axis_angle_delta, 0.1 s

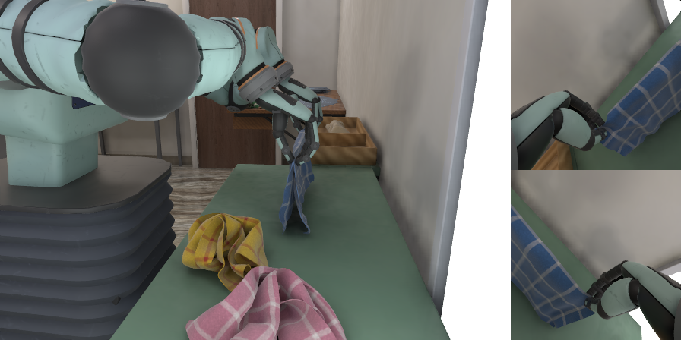R 456 -63 133, 1 0 -100, 100 0 1, 0, tips 13 36 103, 17 47 104, 4 48 104. L 464 168 134, 2 0 -100, -100 8 -2, 1, tips 13 -34 102, 17 -47 104, 3 -48 104. Base. Camera 489 -668 297, -15 95 -29, 99 15 -1

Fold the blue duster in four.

right position: 2.1 0.4 0.8; rotation: 0.12 -0.87 0.48 1.1; thumb: 0.1 1.0 -0.4; index: 0.0 -0.7 -0.2; middle: -0.1 -0.2 -0.1
left position: 1.8 0.5 0.8; rotation: -0.31 -0.85 0.42 1.2; gripper: 0.0; thumb: 0.1 -0.9 -0.3; index: 0.0 0.8 -0.3; middle: 0.0 0.2 -0.1
base: 0.0 0.0 0.0
